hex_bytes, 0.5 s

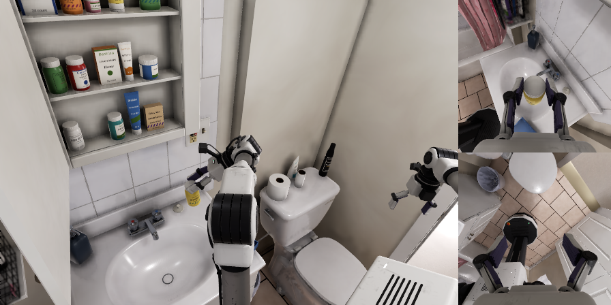R 659 674 636, 0 100 0, 98 0 -18, 96. L -74 626 658, -76 65 -7, -9 0 100, 40. Camera 1867, 4 60 80, 100 -7 0

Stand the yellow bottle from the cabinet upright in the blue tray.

80280480280080080000021669777D8B481E759AE5
